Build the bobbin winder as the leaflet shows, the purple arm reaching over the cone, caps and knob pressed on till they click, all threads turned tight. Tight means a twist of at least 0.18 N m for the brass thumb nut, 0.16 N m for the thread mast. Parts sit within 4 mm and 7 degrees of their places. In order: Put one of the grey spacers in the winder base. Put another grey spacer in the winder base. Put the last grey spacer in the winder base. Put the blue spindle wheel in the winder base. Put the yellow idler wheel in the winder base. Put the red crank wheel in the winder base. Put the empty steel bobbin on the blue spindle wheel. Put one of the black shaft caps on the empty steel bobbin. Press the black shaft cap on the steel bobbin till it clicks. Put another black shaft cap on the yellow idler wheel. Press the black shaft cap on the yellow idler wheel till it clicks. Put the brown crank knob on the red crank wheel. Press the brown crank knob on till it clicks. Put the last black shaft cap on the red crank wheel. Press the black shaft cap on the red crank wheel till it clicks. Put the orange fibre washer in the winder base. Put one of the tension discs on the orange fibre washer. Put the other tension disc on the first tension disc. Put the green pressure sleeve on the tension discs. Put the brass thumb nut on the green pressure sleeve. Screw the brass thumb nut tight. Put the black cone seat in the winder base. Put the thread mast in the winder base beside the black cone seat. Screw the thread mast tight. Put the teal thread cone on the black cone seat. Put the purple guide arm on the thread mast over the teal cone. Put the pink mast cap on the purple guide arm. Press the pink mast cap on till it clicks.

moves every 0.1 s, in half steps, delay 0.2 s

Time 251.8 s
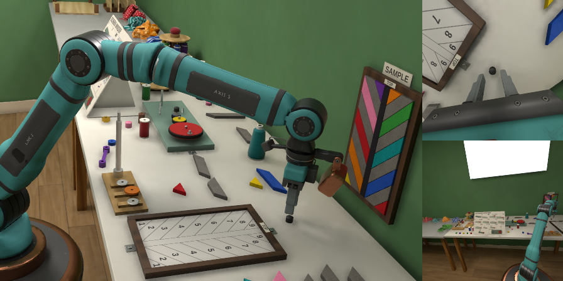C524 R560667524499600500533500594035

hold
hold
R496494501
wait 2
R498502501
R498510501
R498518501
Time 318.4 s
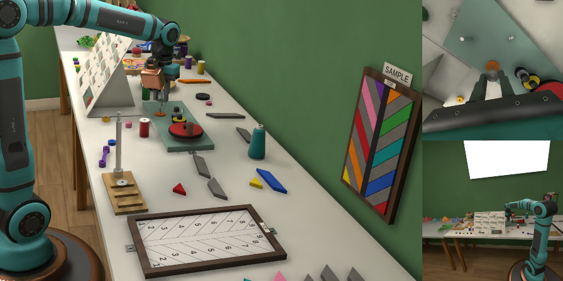C524 R467658670500600500595500467027

R499516498
R499520498
R499530498
R497540499
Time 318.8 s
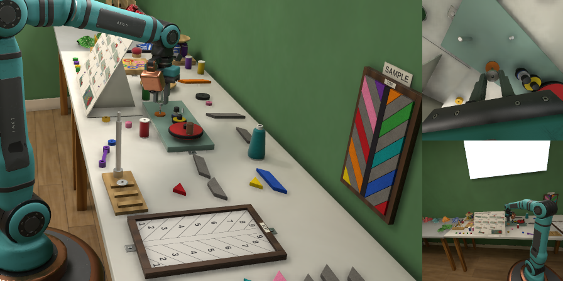C524 R467660670500600500595500467027

R497540499
R498534501
R500524500
R499516498
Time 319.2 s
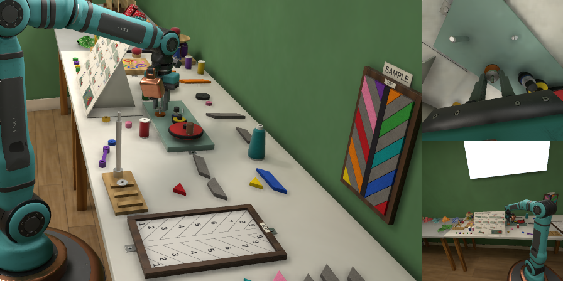C524 R467666670500600500595500467027

R499510498
hold
R499502498
hold
